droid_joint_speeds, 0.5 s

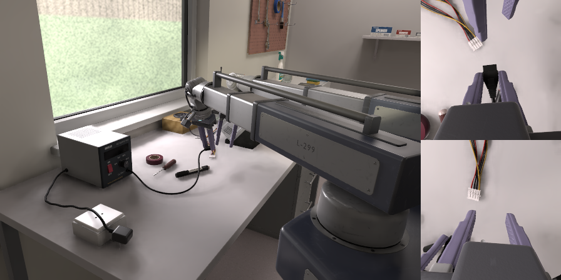R joints -17 158 192 10 -88 36, 760 94 69, -3 17 -98, -32 -93 -15, 44. L joints 6 101 127 18 -80 -64, 723 173 80, 20 -28 -94, -83 -56 -1, 22. Torso joints 565. Camera -264 565 494, 87 -35 -35, -36 -93 3

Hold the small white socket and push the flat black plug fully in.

[-0.05, 0.082, 0.082, 0.01, -0.37, 0.29, 0.45, 0.01, -0.005, -0.005, 0.00, 0.19, 0.45, 1.00, 0.001]
